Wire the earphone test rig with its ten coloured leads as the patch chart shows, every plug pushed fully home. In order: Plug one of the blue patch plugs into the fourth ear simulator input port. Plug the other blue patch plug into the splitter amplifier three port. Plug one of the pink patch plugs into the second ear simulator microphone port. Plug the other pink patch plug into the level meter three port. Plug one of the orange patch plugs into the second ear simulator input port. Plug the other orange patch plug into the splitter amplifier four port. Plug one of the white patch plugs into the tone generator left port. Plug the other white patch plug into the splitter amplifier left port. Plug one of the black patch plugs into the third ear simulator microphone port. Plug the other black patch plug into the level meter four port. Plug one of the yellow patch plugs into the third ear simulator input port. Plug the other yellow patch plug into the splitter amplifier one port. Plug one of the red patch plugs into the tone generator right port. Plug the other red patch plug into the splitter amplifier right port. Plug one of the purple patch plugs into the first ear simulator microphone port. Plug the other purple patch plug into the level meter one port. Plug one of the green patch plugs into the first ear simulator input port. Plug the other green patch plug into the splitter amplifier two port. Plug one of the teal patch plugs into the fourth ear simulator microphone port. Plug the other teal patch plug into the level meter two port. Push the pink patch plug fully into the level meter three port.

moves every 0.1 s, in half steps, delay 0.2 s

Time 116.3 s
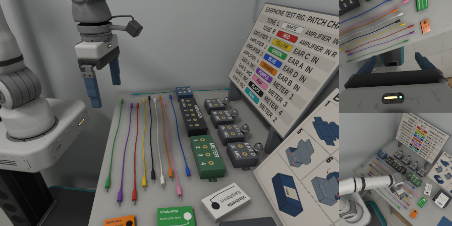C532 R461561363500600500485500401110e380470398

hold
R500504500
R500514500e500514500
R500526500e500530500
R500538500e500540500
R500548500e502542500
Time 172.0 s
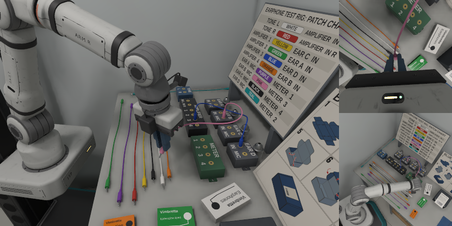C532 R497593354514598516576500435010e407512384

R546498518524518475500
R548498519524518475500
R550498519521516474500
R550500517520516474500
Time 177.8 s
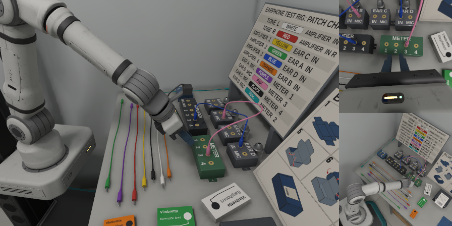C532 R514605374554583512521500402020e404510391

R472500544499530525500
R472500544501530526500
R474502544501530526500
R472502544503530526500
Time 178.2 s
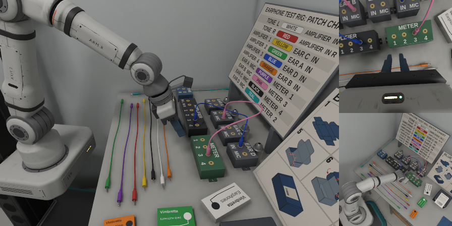C532 R507605385537593499497500400020e402509397

R472500546505528526500
R474500546507528525500
R476502547509528525500
R478502547510528522500
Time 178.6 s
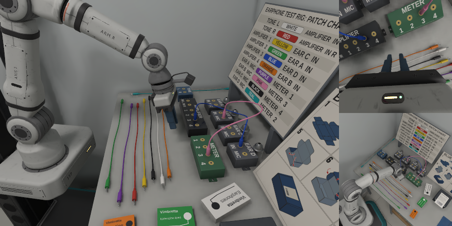C532 R501605395518598495476500403020e405510399

R478502547510528522500
R481500548510528522500
R483502550513528524500
R485502550514528522500
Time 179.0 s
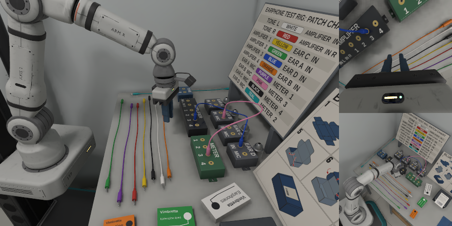C532 R496605405500600500456500410020e410512401

R487502549516528519500
R487500551518528519500
R490500553518528519500
R492500552518528519500
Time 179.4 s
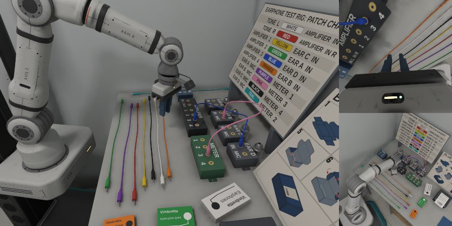C532 R493606416486598512438500422020e415514403

R494500552519528517500
R495502552519528517500
R496502554521528516500
R496500554523528514500
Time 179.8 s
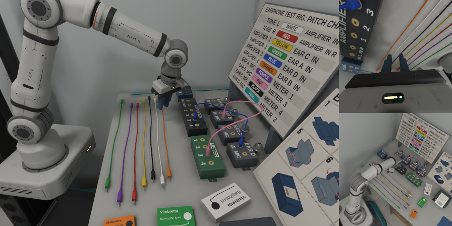C532 R491606427477593528423500437020e419516403

R495500552523530512500
R495500552522530510500
R496502554524528510500
R496500554524528510500
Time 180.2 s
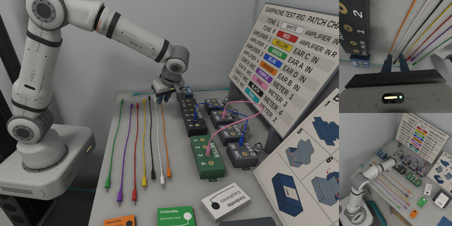C532 R490606439476584548411500455020e420516403

R496500554524528508500
R495500552523528506500
R496500545523524504500
R498500535519518503500
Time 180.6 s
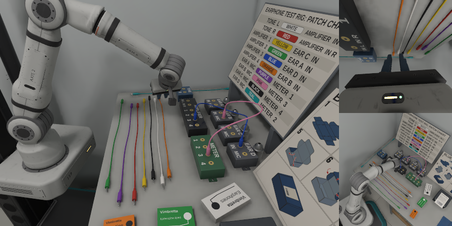C532 R489606449481575564404500472020e419516404

R498500523513514502500
R498500513
hold
hold
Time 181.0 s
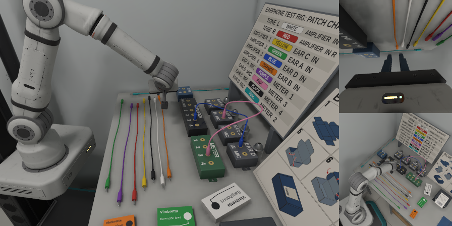C532 R488607457491565576401500488020e418515404

hold
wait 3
R493512518500500500497
R487526537500498500500
R483540552
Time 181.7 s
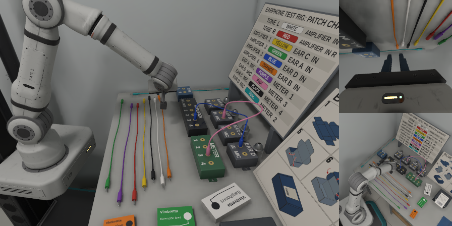C532 R488607458491564576401500488020e418515404

R486544558502498500500
R490542553
R493536540
R494530523
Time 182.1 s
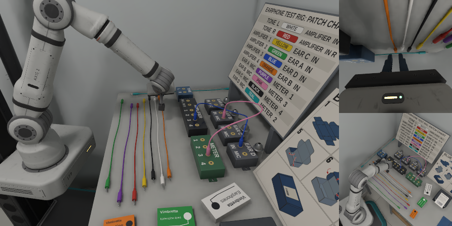C532 R485615469489564576401500486017e421517408

R496524513
R496524509
R499512504498500500483
hold
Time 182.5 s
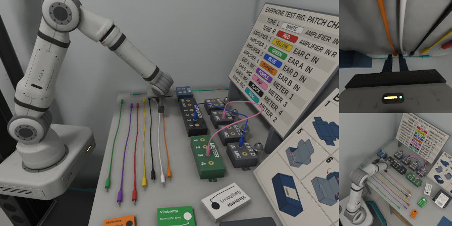C532 R484621474489564576401500486017e424519412

hold
hold
hold
hold
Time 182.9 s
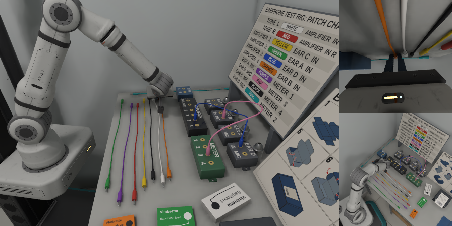C532 R484621474489564576401500486010e424519412

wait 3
R506486497495496497500
R509466492489492496500
R508450488481484495500
R507448484475478495500
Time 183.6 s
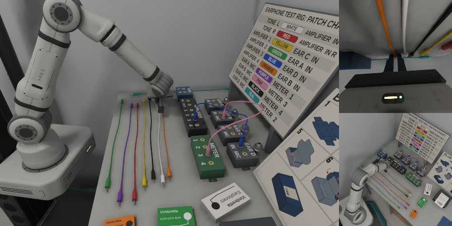C532 R485619473488566574401500484010e423518412

R512454479472476493500
R516458475472476493500
R519464470472476491500
R520468466471476489500
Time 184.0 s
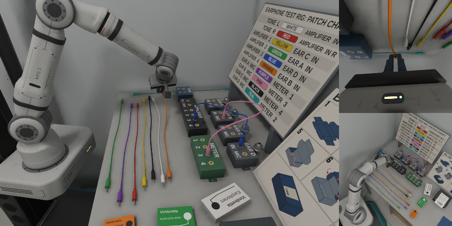C532 R486610470482577561404501471010e420517412

R522470463473476487500
R524472463473476487500
R524474463475476486500
R523474461475474484500
